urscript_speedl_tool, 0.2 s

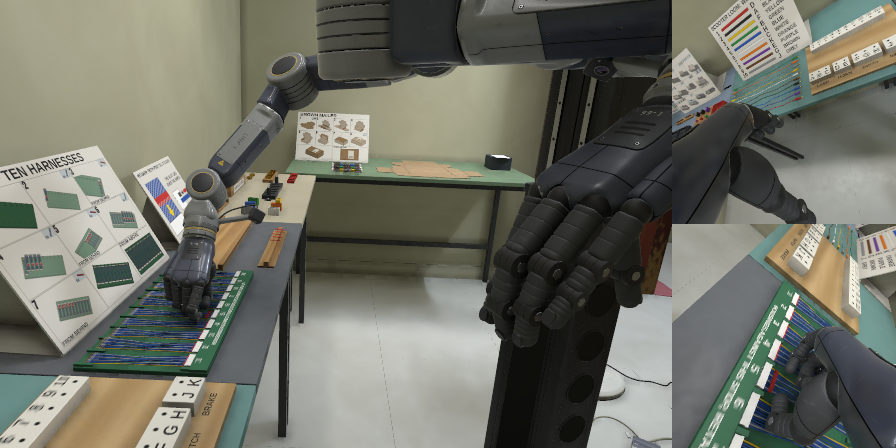R -226 407 753, 0 100 0, -3 0 -100, 14, tips 17 27 106, 17 67 107, 6 43 74, -10 41 66, -21 39 60. L 169 137 295, 0 100 0, 94 0 33, 96, tips 15 12 123, 21 -106 124, 4 -106 125, -13 -107 122, -28 -104 102. Base. Camera 411, 1 28 96, 100 -4 0

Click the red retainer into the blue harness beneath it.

speedl(in_tool([0.000, 0.000, 0.000, 0.00, 0.00, 0.00]), a=5) # right
rq_move(223) # right
set_thumb([0.000, 0.012, 0.000]) # right
set_index([0.000, -0.010, 0.000]) # right
set_middle([0.000, 0.000, 0.000]) # right
set_ring([0.000, 0.000, 0.000]) # right
set_little([0.000, 0.000, 0.000]) # right
speedl(in_tool([0.000, 0.000, 0.000, 0.00, 0.00, 0.00]), a=5) # left
rq_move(0) # left
set_thumb([0.000, 0.000, 0.000]) # left
set_index([0.000, 0.000, 0.000]) # left
set_middle([0.000, 0.000, 0.000]) # left
set_ring([0.000, 0.000, 0.000]) # left
set_little([0.000, 0.000, 0.000]) # left
set_base([0.000, 0.000, 0.00])
